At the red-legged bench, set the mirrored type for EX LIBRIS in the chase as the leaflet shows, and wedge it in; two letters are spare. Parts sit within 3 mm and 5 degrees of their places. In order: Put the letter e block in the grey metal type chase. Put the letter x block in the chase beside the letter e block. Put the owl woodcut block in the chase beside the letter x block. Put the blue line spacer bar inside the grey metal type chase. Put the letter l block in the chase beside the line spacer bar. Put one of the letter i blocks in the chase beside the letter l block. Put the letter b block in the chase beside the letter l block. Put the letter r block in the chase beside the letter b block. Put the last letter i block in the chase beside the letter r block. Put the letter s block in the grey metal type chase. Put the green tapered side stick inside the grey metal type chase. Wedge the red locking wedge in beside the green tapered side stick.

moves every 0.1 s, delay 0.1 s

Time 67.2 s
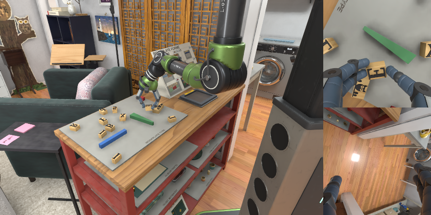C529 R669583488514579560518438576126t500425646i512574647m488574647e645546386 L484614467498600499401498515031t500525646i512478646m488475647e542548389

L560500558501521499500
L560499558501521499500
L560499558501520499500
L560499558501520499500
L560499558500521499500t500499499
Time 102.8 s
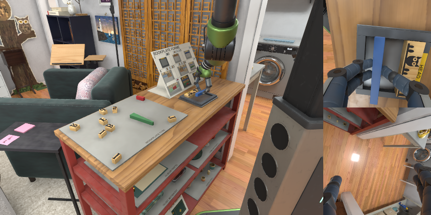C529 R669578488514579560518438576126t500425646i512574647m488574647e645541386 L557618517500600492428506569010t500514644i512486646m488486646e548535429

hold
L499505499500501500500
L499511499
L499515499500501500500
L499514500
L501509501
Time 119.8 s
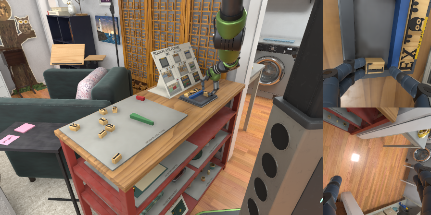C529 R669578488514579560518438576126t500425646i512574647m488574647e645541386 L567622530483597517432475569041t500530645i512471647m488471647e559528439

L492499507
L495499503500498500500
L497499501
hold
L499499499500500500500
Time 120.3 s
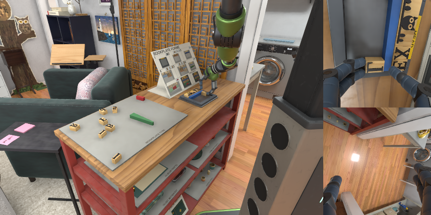C529 R669578488514579560518438576126t500425646i512574647m488574647e645541386 L565622532482597518431475567041t500530645i512471647m488471647e560526443

hold
hold
L499499499
L500499498
L501499497
L502495497
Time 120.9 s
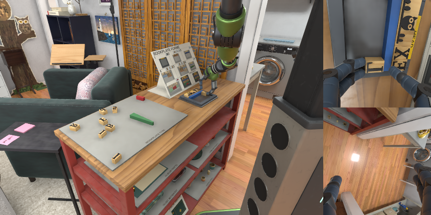C529 R669578488514579560518438577126t500425646i512574647m488574647e645541386 L565622532482597518431475567042t500530645i512471647m488471647e559526443

L501488497
L496481494500498500500
L487479488500495499500
L473482477499490499500
L457489465498485498500
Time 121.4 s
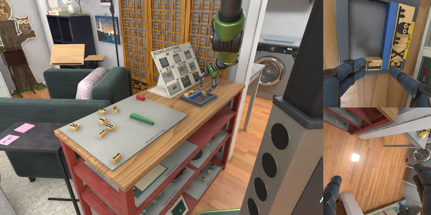C529 R670578488514579560518438577126t500425646i512574647m488574647e645541386 L563617530482597517428475565042t500530645i512471647m488471647e557530437

L444495455498480497500
L437498449498477497500
L434499447498476497500
L434499446498475497500
L434500446498475496500
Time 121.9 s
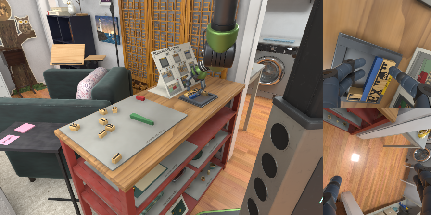C529 R669578488514579560518438576126t500425646i512574647m488574647e645541386 L541615511482598509412480542042t500530645i512471647m488471647e547539420

L434500446498475496500
L433500446499475497500
L433500446499475497500
L433500446499475497500
L434500445499475497500
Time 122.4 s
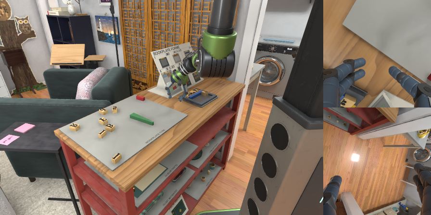C529 R669578488514579560518438576126t500425646i512574647m488574647e645541386 L513615489486599502401486509042t500530645i512471647m488471647e540542403

L434500446500475497500
L434500446500476497500
L433500446501476497500
L433499446501476497500
L433500445501475497500
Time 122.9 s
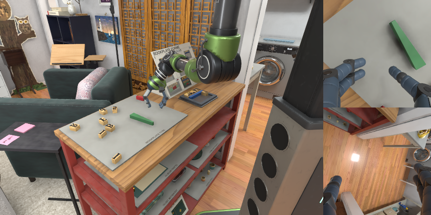C529 R669578488514579560518438576126t500425646i512574647m488574647e645541386 L487615467492600499404492475042t500530645i512471647m488471647e539543394

L433499445501475497500
L432500445501475497500
L432500446501475498500
L433500446501476498500
L435499447502476498500
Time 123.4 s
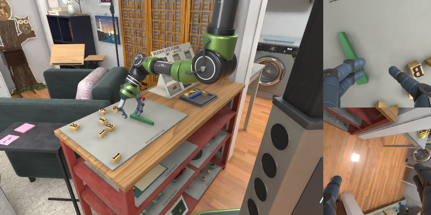C529 R669578488514579560518438576126t500425646i512574647m488574647e645541386 L460615445498600500418498443042t500530645i512471647m488471647e537542396

L440499450502478498500
L448499457502481499500
L458499465501485499500
L468499474500489500500
L479499483500492500500
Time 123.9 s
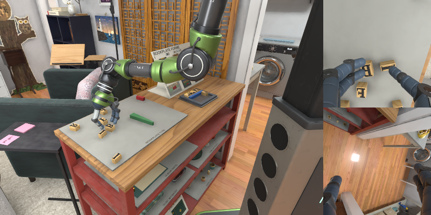C529 R669578488514579560518438576126t500425646i512574647m488574647e645541386 L438615427501600503437503422042t500530645i512471647m488471647e525541401

L489499490
hold
hold
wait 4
L501499500
L502499500
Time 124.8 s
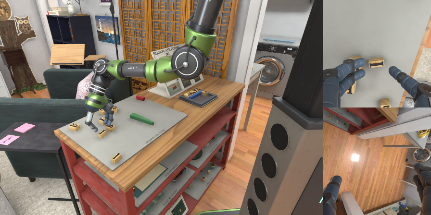C529 R669578488514579560518438576126t500425646i512574647m488574647e645541386 L434615423501600503441503419042t500530645i512471647m488471647e521540402

hold
hold
hold
L501505498
L501510498
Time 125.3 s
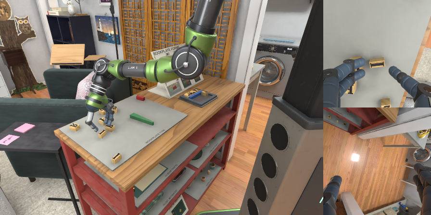C529 R669578488514579560518438576126t500425646i512574647m488574647e645541386 L435615424501600503441503419042t500530645i512471647m488471647e521540402

L500515498
L500517498
L500517498
L501515499t500497500i500504500m500504500
L501511499t500496500i500505500m500505500
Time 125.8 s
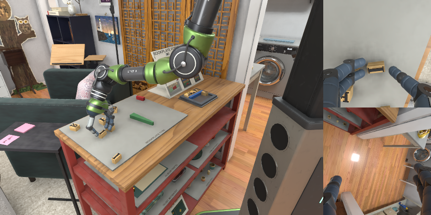C529 R669578488514579560518438576126t500425646i512574647m488574647e645541386 L434622423501600503441503419041t500530645i512471647m488471647e520540403

L501507499t500496500i500505500m500505500
Lt500498500i500502500m500502500
Lt500490497i500508498m500507498
Lt500484495i500512496m500512496
Lm500513496
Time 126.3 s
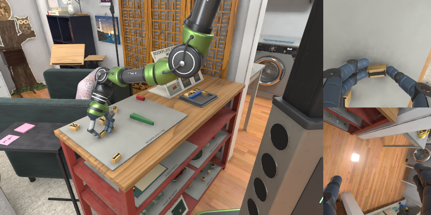C529 R669578488514579560518438576126t500425646i512574647m488574647e645541386 L434624423501600503441503419029t500523644i512479646m488476646e519540403

Lt500489497i500507498
Lt500494499i500500501m500512498
L501495500t500498500i500496502m500509498
L501488500t500499500i500494502m500508498
L504479502500502500500t500500501i500495502m500506499
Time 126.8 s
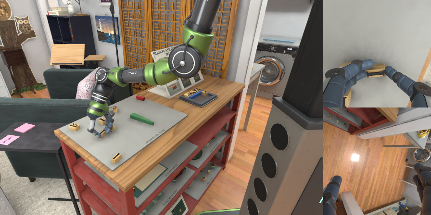C529 R669578488514579560518438576126t500425646i512574647m488574647e645541386 L434624423501600503441503419025t500522644i512485644m488474647e519540403

L509472505500504500500t500500501i500495501m500505499
L521473514500509500500t500501500m500504499
L537480526500515500500
L552489537500522500500i500498501m500502500
L562495544500526500500t500498500m500503500
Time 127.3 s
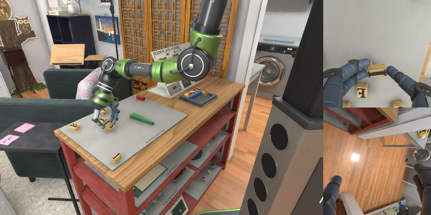C529 R669578488514579560518438576126t500425646i512574647m488574647e645541386 L442615429501600502432503427030t500525645i512479646m488476646e526541401

L566498548500528500500t500495499i500502500m500505499
L568499549501529500500t500494499i500503499m500506499
L568500549501529499500t500495499m500505499
L569500549501529499500t500497499i500501500
L569500550501529499500t500499500i500499501m500504499
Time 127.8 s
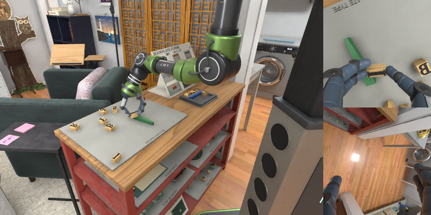C529 R669578488514579560518438577126t500425646i512574647m488574647e645541386 L468614449502600501409502458028t500523645i512481646m488476647e540543394

L569500550501530499500
L568500551501530499500t500499500i500498500m500503499
L568500551501529499500t500499500
L568500551501529499500
L569500551501529499500
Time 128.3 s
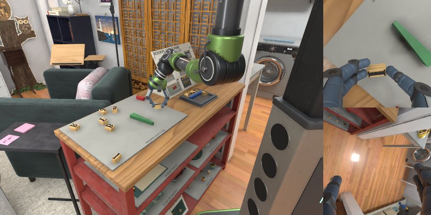C529 R669578488514579560518438576126t500425646i512574647m488574647e645541386 L496614471502600500400502499030t500525646i512479646m488476647e541542390

L569500551501530499500
L569500550500529499500m500502500
L569499551501529499500
L569499551501529499500
L569499551500530498500
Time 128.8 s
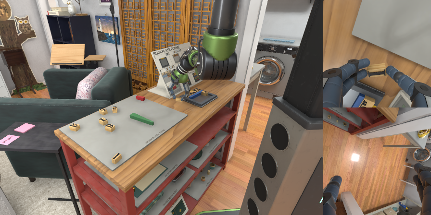C529 R669578488514579560518438577126t500425646i512574647m488574647e645541386 L523614492501600499408502539031t500525646i512479646m488475647e539542399

L569499551500530498500
L568499550500529499500
L566499549501528499500
L561500545501526499500
L552501538501522499500
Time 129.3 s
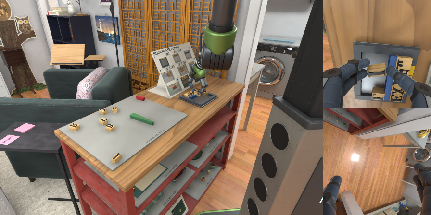C529 R669578488514579560518438577126t500425646i512574647m488574647e645541386 L550614512502600498431503572031t500525646i512479646m488475647e544540416

L539504528501516499500
L524508517501510499500
L512509509
hold
L501502500500501499500
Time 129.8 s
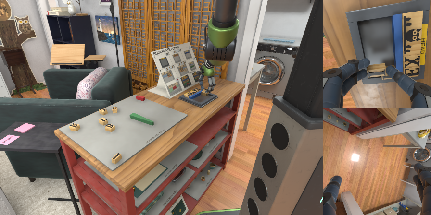C529 R669578488514579560518438577126t500425646i512574647m488574647e645541386 L563617522502600498446503584031t500525646i512479646m488475647e549535428

hold
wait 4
L499499499
L498499499
hold
hold
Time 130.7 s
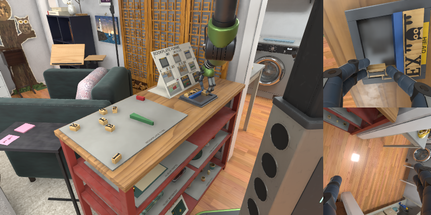C529 R669578488514579560518438576126t500425646i512574647m488574647e645541386 L563617522502600498446503584031t500525646i512479646m488475647e549535429

hold
L500505500
L500510500500499501500
L501514500
L501515500
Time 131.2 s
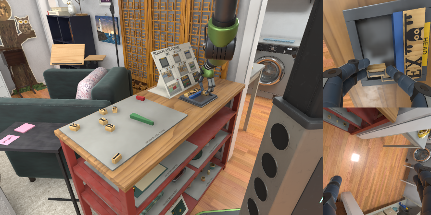C529 R669578488514579560518438576126t500425646i512574647m488574647e645541386 L563619523502600498446503584031t500525646i512479646m488475647e549535430

L502512501
L502508501t500499500m500502500
L502504501t500499500m500501500
L501503501t500501500i500499500m500499500
Lt500502500i500497500m500498500
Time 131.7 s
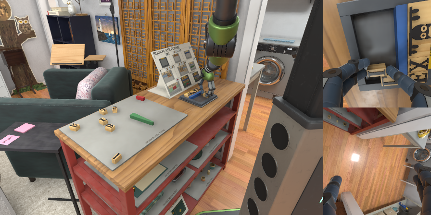C529 R669578488514579560518438577126t500425646i512574647m488574647e645541386 L564624523502600498446503584031t500525646i512479646m488475647e551533433

Lt500504500i500496500m500496500
Lt500505500i500495500m500495500
L500499499i500495500
Li500496500m500497499
Lt500502499m500499499
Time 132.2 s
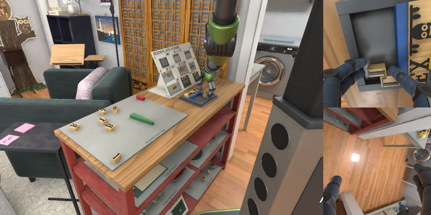C529 R669578488514579560518438576126t500425646i512574647m488574647e645541386 L564624524502600498446503584041t500530646i512473646m488471647e551533434

hold
hold
hold
hold
L500498497505498504500
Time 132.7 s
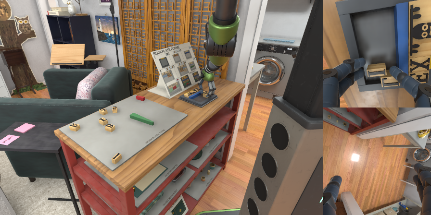C529 R669578488514579560518438577126t500425646i512574647m488574647e645541386 L564624524502600498446503584043t500531645i512471646m488470646e551533434

L500496495509496509500
L499495495512496512500
L498494498513497513500t500499500
L496495502512499512500
L495496505510500510500
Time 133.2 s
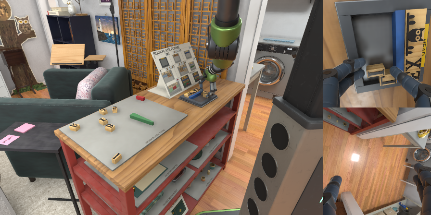C529 R669578488514579560518438576126t500425646i512574647m488574647e645541386 L563623523488599510443485581043t500531645i512471646m488470646e552535429

L492498508506500507500
L491498509
L491499508
L492499507
hold
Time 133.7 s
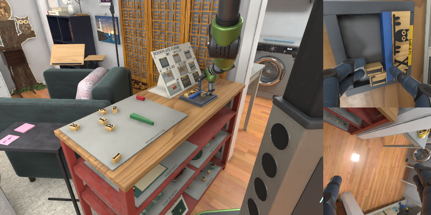C529 R669578488514579560518438577126t500425646i512574647m488574647e645541386 L560622526481597517445475579043t500531645i512471646m488470646e553534430

hold
hold
hold
L501499498
L502498497
L502492497
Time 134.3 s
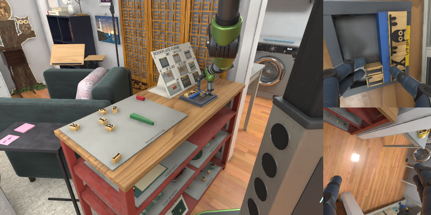C529 R669578488514579560518438577126t500425646i512574647m488574647e645541386 L560622527481597517445475579043t500531645i512471646m488470646e553534431

L499484496500499500500t500503500i500497500m500498500
L491480492500492500500
L480480484500483499500
L463486474499471498500
L449492464499460497500
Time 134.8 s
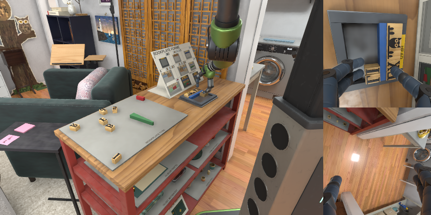C529 R669578488514579560518438576126t500425646i512574647m488574647e645541386 L556616524480597515436475573047t500533645i512469646m488469646e552535427

L438497458499454497500
L433499454500451498500
L430500453501451498500
L429500452502451498500
L429500452503450497500
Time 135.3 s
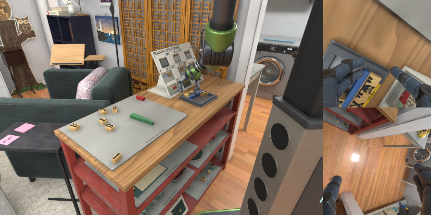C529 R669578488514579560518438577126t500425646i512574647m488574647e645541386 L531615507479598502404479520048t500533645i512468646m488468646e545538422

L431500452503449497500
L434500453504448497500
L436500454504448496500
L437499454504448496500
L436499454505449497500
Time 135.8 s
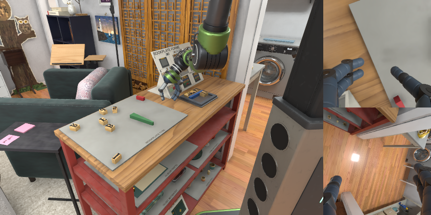C529 R669578488514579560518438576126t500425646i512574647m488574647e645541386 L504615487487599495414486450048t500533645i512468646m488468646e537540417

L434499453506450498500
L431500452507451499500
L430500451508454499500
L429500451509456500500
L431500452509455500500
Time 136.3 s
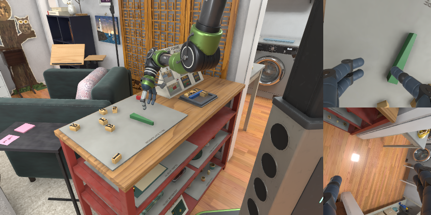C529 R669578488514579560518438576126t500425646i512574647m488574647e645541386 L477615468494600498466496406048t500533645i512468646m488468646e529540413

L434500453509454500500
L442500457507452499500
L450500460505451498500
L458499464505451499500
L463499466504451500500
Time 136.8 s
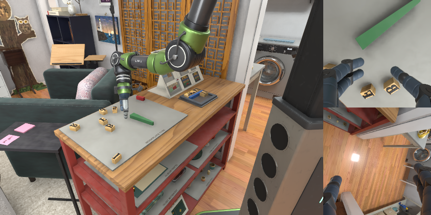C529 R669578488514579560518438576126t500425646i512574647m488574647e645541386 L452616451494600505532507406048t500533645i512468646m488468646e517538412

L469499468504451501500
L473499471504452501500
L478499475504458501500
L483498480502466500500
L490499487501479500500
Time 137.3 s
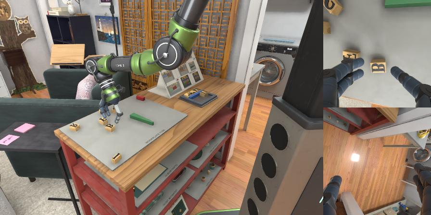C529 R669578488514579560518438576126t500425646i512574647m488574647e645541386 L440616439489599506583512446048t500533645i512468646m488468646e507535410

hold
L499499498500496500500
hold
hold
hold
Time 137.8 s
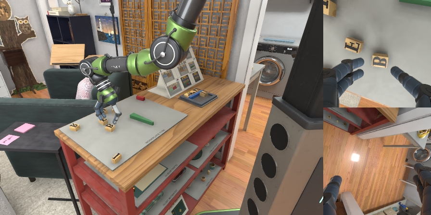C529 R669578488514579560518438577126t500425646i512574647m488574647e645541386 L438615437489599504590512458048t500533645i512468646m488468646e505535409

L501504499499500497500
L501509499498500494500
L500514499498500493500
L500516499498500494500
L501516499
L501514499499500498500t500497500i500504500m500504500
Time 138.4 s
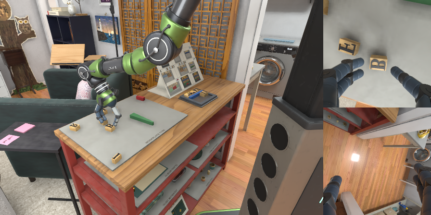C529 R669578488514579560518438577126t500425646i512574647m488574647e645541386 L438620437495600502590505458048t500533645i512468646m488468646e499532411

L501510499t500491500m500505500
L501506499t500496500i500504500
L501503499t500496500i500504500m500504500
Lt500497500i500504500m500504500
Li500504500m500504500
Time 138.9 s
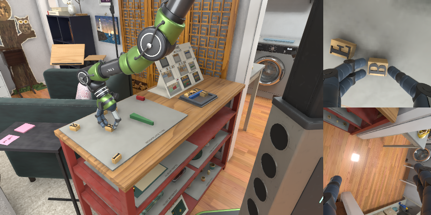C529 R669578488514579560518438576126t500425646i512574647m488574647e645541386 L438624437497600501590503458038t500528645i512473646m488473646e495529413

Li500502500m500502500
Lt500489497i500508498m500509498
Lt500480492i500515495m500515495
Lt500479492i500516495m500517495
Lt500481493
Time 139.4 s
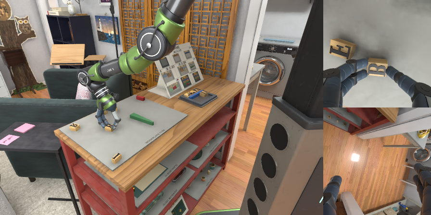C529 R669578488514579560518438576126t500425646i512574647m488574647e645541386 L438624437497600501590503458030t500523644i512476646m488476646e495529413

L502499499t500483494m500516495
L503499499i500515496
Lt500484495i500514496m500515496
hold
Lt500485495
Lm500514496
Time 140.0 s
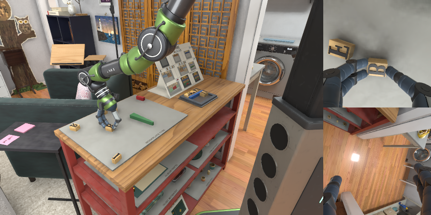C529 R669578488514579560518438576126t500425646i512574647m488574647e645541386 L439624437497600501590503458030t500524644i512476646m488476646e495529413

hold
L501494499
L501487499t500486496i500513497
L502480500501501503500
L505476501504502508500
L511476505505511510500i500512496m500513496
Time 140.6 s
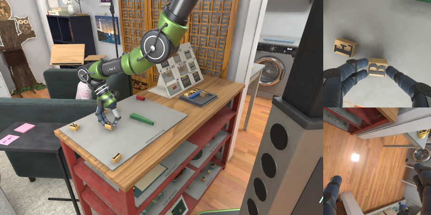C529 R669578488514579560518438576126t500425646i512574647m488574647e645541386 L439620437496600502590505457030t500524644i512476646m488476646e498531412

L516480511504525509500
L521486518501538506500t500487496i500511497m500512497
L525493522498546503500i500510497m500511497
L529497525497549502500
L533499527497550504500
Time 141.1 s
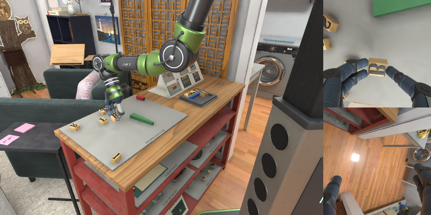C529 R669578488514579560518438576126t500425646i512574647m488574647e645541386 L446614443489599509564514424031t500524644i512476646m488476646e512537409

L540499529497549505500
L547498532497549506500
L556498535496547505500
L564498539495545502500
L569498541494542500500
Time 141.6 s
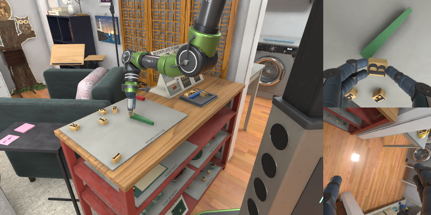C529 R669578488514579560518438576126t500425646i512574647m488574647e645541386 L463614457490599511499511401031t500524644i512476646m488476646e526541407

L572499542493541499500
L572500541493542499500
L571500542495544499500
L569499541496547500500
L567499541497549500500
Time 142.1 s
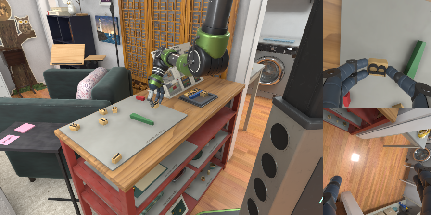C529 R669578488514579560518438577126t500425646i512574647m488574647e645541386 L492614475495600506442502418031t500524644i512476646m488476646e534542406

L566500541497550501500
L566500541498551501500
L567500542498550500500
L569499543497549499500
L571499544497547498500
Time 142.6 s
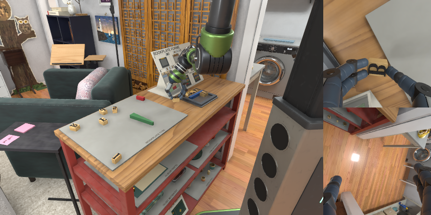C529 R669578488514579560518438576126t500425646i512574647m488574647e645541386 L519614492497600503403498476031t500524644i512476646m488476646e539541409

L572499544497546497500
L572499543497545496500
L570499542498546497500
L564500539499544497500
L555501534500539498500
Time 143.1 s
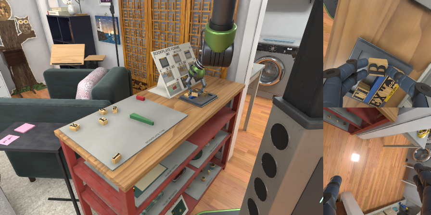C529 R669578488514579560518438577126t500425646i512574647m488574647e645541386 L548614510501600498409501540031t500524644i512476646m488476646e545538421

L540504526500530498500
L525508516501519499500
L512509508501510499500
hold
hold
